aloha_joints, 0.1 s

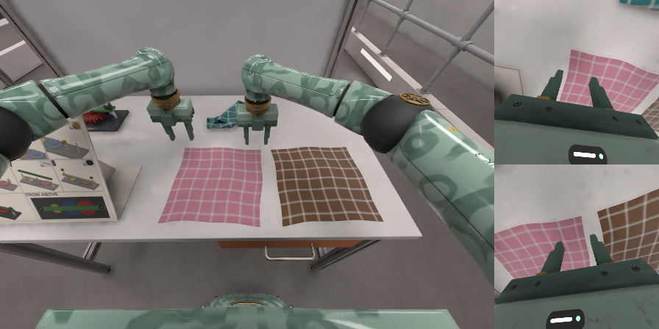R joints 90 5 -87 58 117 -108 88, 575 -30 930, -1 -2 -100, 0 -100 2, 50. L joints 92 32 -88 74 119 -105 76, 582 211 941, 0 -1 -100, 0 -100 1, 50. Torso joints 315. Base. Head 0 52. Camera 151 0 1343, 62 0 -79, 0 -100 0
[1.605, 0.562, -1.537, 1.298, 2.077, -1.840, 1.322, 0.46, 1.574, 0.085, -1.516, 1.012, 2.038, -1.891, 1.532, 0.45, 0.315, 0.000, 0.000, 0.000, 0.001, 0.906]

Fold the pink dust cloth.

[1.636, 0.583, -1.527, 1.343, 2.099, -1.870, 1.359, 0.46, 1.601, 0.111, -1.501, 1.083, 2.047, -1.919, 1.590, 0.45, 0.295, 0.000, 0.000, 0.000, 0.000, 0.906]
